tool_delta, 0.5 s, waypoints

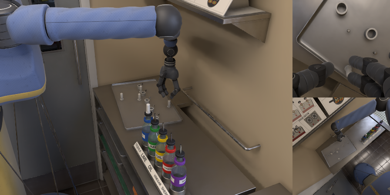R 122 799 1414, -1 100 -1, -76 0 64, 23, tips 0 -23 176, 15 22 178, -15 22 177. Base. Camera 919, 0 50 86, 100 0 0

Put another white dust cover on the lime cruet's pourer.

R457517536500499519501t500501500i500500500m500500500 B500500500
